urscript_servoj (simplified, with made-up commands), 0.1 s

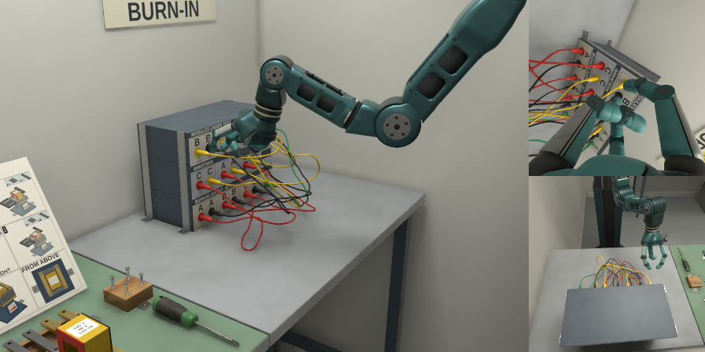R joints -21 27 91 -1 -103 23, 631 173 1084, 81 3 -58, 58 -9 81, 30, tips 0 30 106, 17 10 152, -17 10 152. Torso joints 836. Base. Camera -133 1079 1441, 55 -77 -34, -82 -58 -1
servoj([-0.3735, 0.4740, 1.5859, -0.0124, -1.7929, 0.4085])
rq_move(204)
set_thumb([0.000, 0.030, 0.106])
set_index([0.017, 0.010, 0.152])
set_middle([-0.017, 0.010, 0.152])
set_torso([0.836])
set_base([0.000, 0.000, 0.0000])

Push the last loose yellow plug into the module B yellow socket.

servoj([-0.4897, 0.3610, 1.7308, -0.0748, -1.7726, 0.5628])
set_base([0.000, 0.000, -0.0004])
